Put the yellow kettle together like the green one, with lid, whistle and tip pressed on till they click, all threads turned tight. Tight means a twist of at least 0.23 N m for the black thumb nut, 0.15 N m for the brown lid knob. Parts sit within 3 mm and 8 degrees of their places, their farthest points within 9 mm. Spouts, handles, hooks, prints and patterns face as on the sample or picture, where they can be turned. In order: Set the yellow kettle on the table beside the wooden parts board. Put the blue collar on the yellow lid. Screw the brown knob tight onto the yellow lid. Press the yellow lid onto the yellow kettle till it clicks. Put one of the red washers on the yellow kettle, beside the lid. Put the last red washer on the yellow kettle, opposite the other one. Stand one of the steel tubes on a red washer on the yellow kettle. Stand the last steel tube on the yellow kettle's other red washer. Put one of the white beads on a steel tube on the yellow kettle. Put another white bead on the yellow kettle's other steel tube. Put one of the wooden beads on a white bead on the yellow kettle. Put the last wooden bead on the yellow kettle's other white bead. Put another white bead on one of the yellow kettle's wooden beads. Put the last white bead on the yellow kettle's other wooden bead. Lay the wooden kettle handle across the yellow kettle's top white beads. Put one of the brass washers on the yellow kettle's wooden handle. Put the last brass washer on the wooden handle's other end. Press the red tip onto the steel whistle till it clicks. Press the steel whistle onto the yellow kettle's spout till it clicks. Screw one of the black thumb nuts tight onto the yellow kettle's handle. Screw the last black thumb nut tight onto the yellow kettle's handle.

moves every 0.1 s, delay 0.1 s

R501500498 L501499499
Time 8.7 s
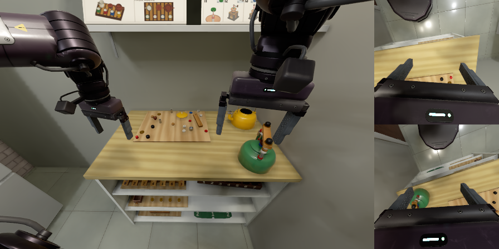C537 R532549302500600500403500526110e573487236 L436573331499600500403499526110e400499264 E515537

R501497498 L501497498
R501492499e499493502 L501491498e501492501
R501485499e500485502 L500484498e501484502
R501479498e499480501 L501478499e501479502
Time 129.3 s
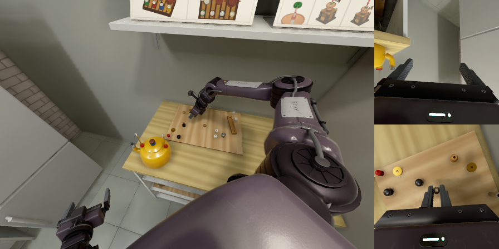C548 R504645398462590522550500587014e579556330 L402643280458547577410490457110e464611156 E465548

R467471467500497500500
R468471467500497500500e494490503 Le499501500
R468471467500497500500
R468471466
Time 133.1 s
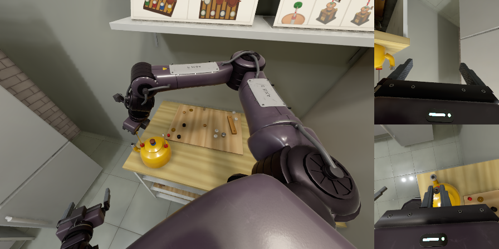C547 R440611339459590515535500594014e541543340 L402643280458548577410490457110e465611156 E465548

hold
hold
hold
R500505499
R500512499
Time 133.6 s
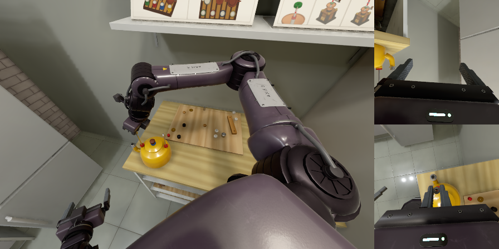C547 R440611339459590515535500594014e541543340 L402643280458548577410490457110e464611156 E465548

R501521499e499507501
R501526500
R501529499
R501529499
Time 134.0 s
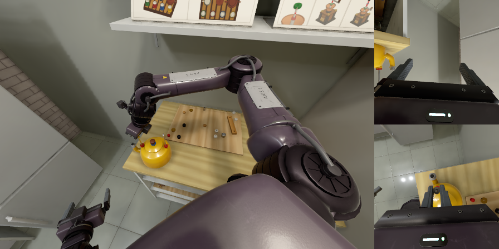C547 R440620339459590515535500594014e540547340 L402643280458548577410490457110e465611156 E465548

R501527499
R501524499
R500516499
R501509499500500500510
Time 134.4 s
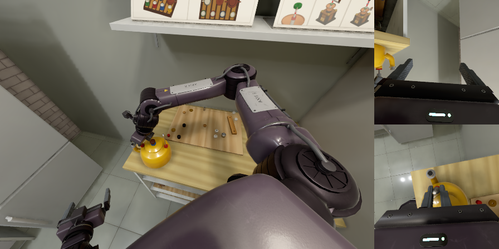C547 R440632339459590515535500594014e540553341 L402643280458548577410490457110e465611156 E465548

R501504499
hold
hold
hold
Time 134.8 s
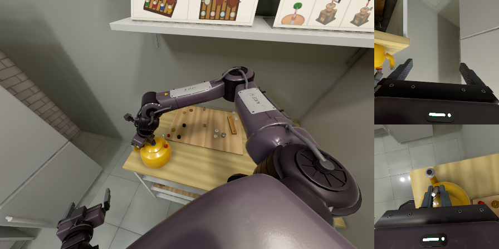C547 R440635339459590515535500594018e539554341 L402643280458548577410490457110e465611156 E465548

hold
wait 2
R501491499
R501480499
R501465499
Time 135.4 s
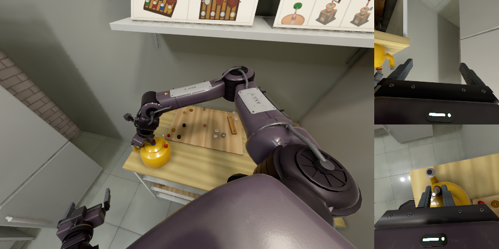C547 R440634339459590515535500594024e540553341 L402643280458548577410490457110e465611156 E465548

R501452500500500500503e502477499
R504449503500501500500e504475498
R509453508e508477497
R521470520500503500500e522489498
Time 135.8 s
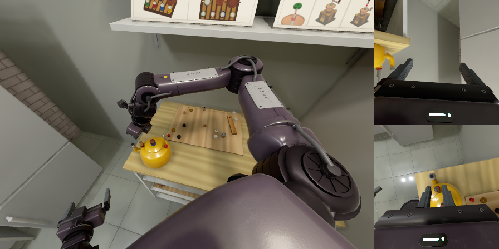C547 R441615340459590516536500593024e542545340 L402643280458547577410490457110e465611156 E465548

R533489533500505500500e532500498
R539503538500505499500e535505497
R540508539500505500500
R538513537500506500500
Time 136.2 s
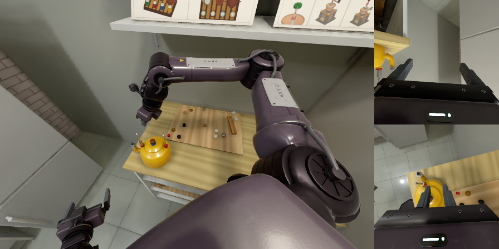C547 R453608352460590518541500591027e554542339 L402643280458548577410490457110e464611156 E465548

R537517535500508500500
R536518535500508500500
R536518536500507500500
R535519535501506500500
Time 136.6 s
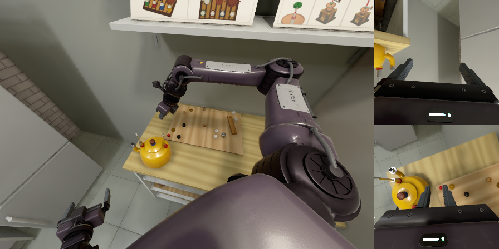C547 R470615368462590522551500586027e567547336 L402643280458547577410490457110e464611156 E465548

R536519535501505500500
R536519534500506500500e513504494
R535519534500506500500
R535518535501506500500
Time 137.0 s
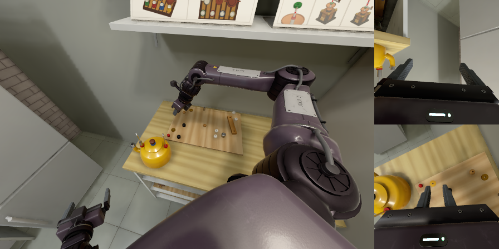C547 R486624384464590525558501581027e575550332 L402643280458548577410490457110e464611156 E465548

R536519535501506499500
R535518534500506500500
R535518534500506500500
R536518535501506500500
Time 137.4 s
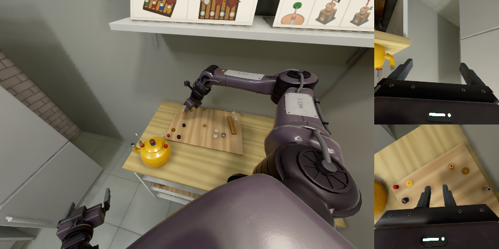C547 R501633400467590528565500576027e578553331 L402643280458548577410490457110e464611156 E465548

R535518535501506500500
R535518534500506500500
R535518534500506500500
R533517532501506500500
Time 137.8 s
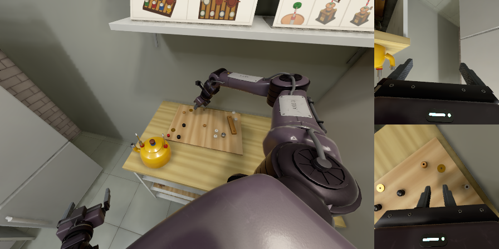C547 R517641416469590531572501570027e575556333 L402643280458548577410490457110e464611156 E465548

R530515528501505499500
R521510520501504499500
R513505512
R506501505500501500500
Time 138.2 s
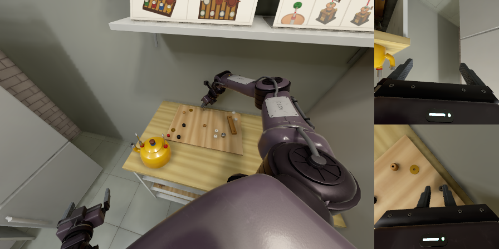C548 R531649429472590533577500564027e566561336 L402643280458548577410490457110e464611156 E465548

R502499500
hold
hold
hold
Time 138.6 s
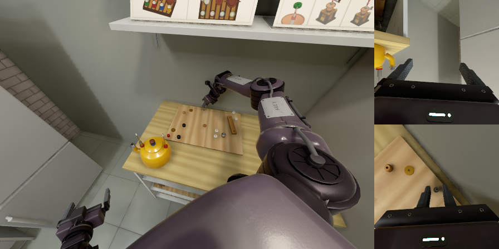C547 R532649430472590533577500564027e565561336 L402643280458548577410490457110e464611156 E465548

hold
hold
R499498497
hold
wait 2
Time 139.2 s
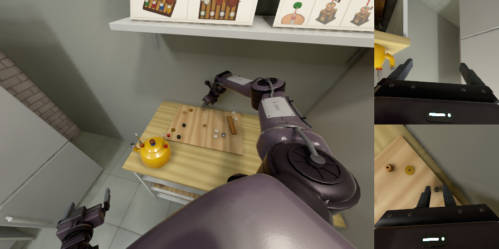C547 R532649430472590533577500564027e565561336 L402643280458548577410490457110e464611156 E465548

R500504498
R500510498
R500512498
R499511498501500500500
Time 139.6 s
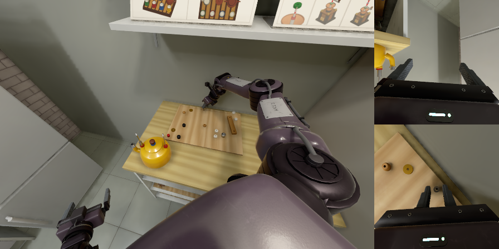C548 R532653430472590533577500564027e564563336 L402643280458548577410490457110e464611156 E465548

R499510498
R500508498
R500504499
hold
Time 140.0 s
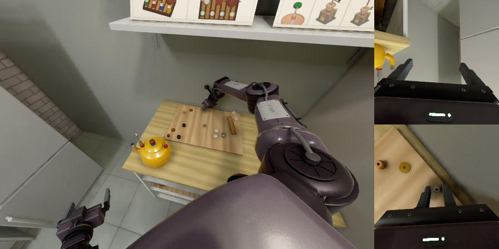C548 R532657430472590534577500564027e563565336 L402643280458548577410490457110e464611156 E465548

hold
R500499498500500500473
hold
hold
R500498498
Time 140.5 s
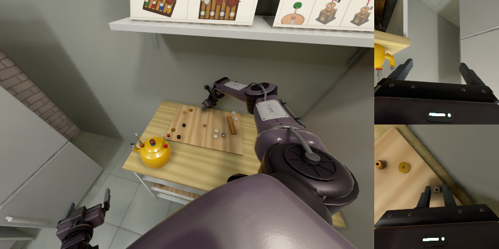C548 R532657430472590534577500564018e562566336 L402643280458548577410490457110e464611156 E465548

hold
hold
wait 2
R500489498
R499479497
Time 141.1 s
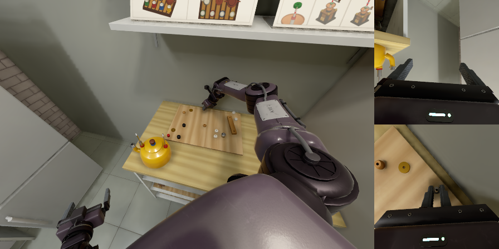C548 R532657430472590534577500564013e562566336 L402643280458548577410490457110e464611156 E465548

R494469489500499500500e517480498
R488463479500497500500
R482466467500495500500
R476473459500494500500
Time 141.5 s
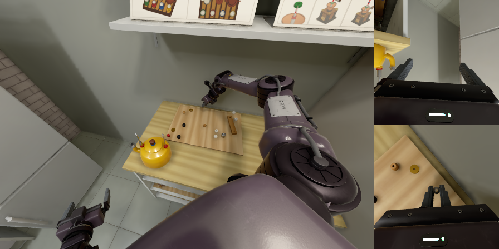C548 R529645426472590534576499565013e571557334 L402643280458548577410490457110e464611156 E465548

R473478456500493500500
R472478455499492501500
R472478455499492501500
R473478455499493500500
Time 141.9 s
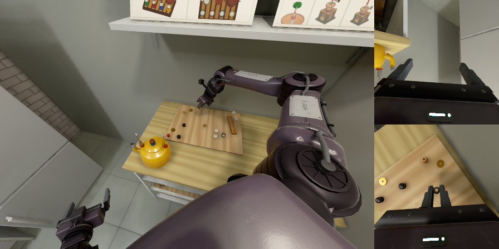C547 R518635408468590531569500572013e583553328 L402643280458547577410490457110e464611156 E465548

R473479454500493500500
R473479455500493500500
R473478455499493500500
R473478456499493500500
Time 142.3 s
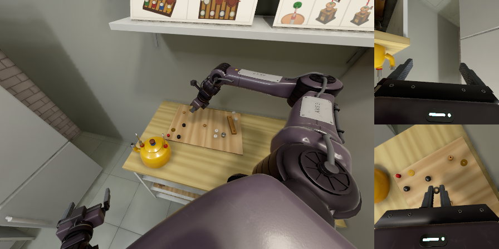C547 R506625389465590527561500579013e588552324 L402643280458548577410490457110e464611156 E465548

R473479455500493500500e499493500
R473478455500493500500
R473478455500492500500
R473479455499492500500
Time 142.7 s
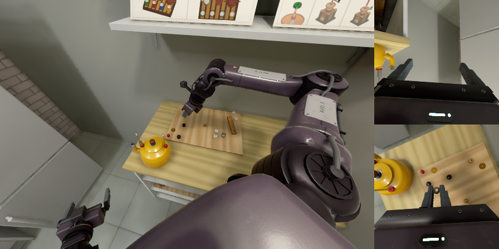C547 R493615367462590523551499586013e587549325 L402643281458548577410490457110e464611156 E465548

R473480455499492500500
R473482455500491500500
R474489456500493500500
R477495459500495500500e479492511
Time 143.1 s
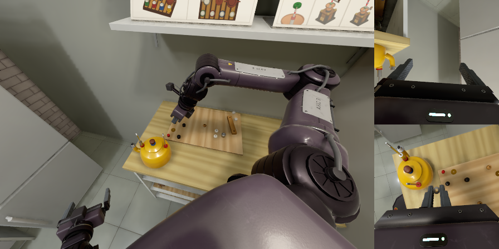C547 R481607348460590518540500592013e581547329 L402643281458548577410490457110e464611157 E465548

R483499470500496500500e484492508
R489500481
R495501491
R499500497
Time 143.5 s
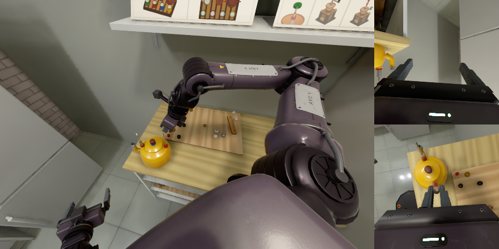C547 R475607338459590516536499593013e576544332 L402643281458548577410490457110e464611157 E465548

hold
R501499499500499500500
hold
hold
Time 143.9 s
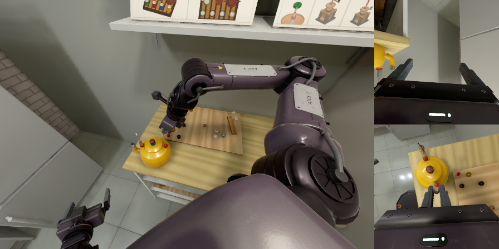C547 R474607337459590516535500594013e576544332 L402643281458548577410490457110e464611156 E465548

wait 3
R500500499
hold
R500499499
hold
hold
R494501499
